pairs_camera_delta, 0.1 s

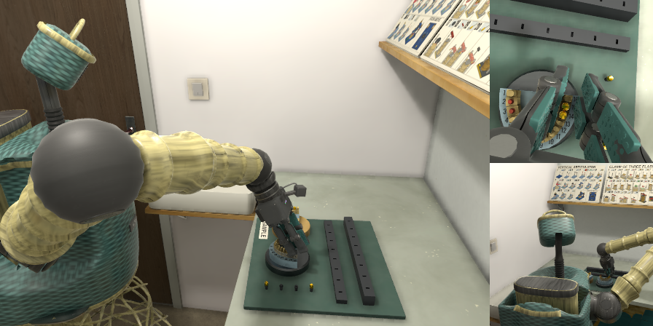R 130 204 891, 48 85 23, -27 39 -88, 19. Base. Camera 646, -4 -91 -40

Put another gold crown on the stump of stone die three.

position x=-2 y=-11 z=-6 rotation rx=+0.0 ry=-0.5 rz=-0.2
